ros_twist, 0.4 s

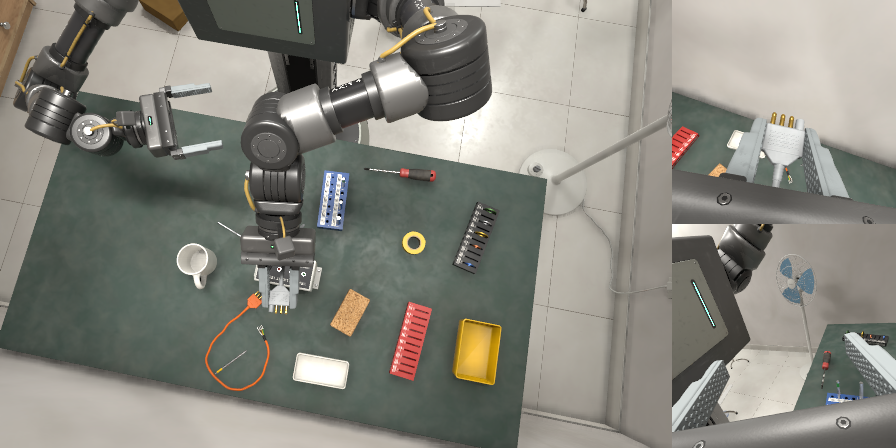R 362 -54 1174, -40 91 -11, 91 41 0, 110. L 679 157 1239, 84 11 -53, 13 -99 0, 34. Base. Camera 662 245 1944, -17 -3 -98, -18 98 0

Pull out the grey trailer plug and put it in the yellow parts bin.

right_twist: {linear: {x: 0.000, y: 0.000, z: 0.000}, angular: {x: 0.00, y: 0.00, z: 0.00}}
right_gripper: {position: 0.110}
left_twist: {linear: {x: 0.000, y: 0.000, z: 0.000}, angular: {x: 0.00, y: 0.00, z: 0.00}}
left_gripper: {position: 0.000}
cmd_vel: {linear: {x: 0.238, y: 0.008}, angular: {z: 0.172}}
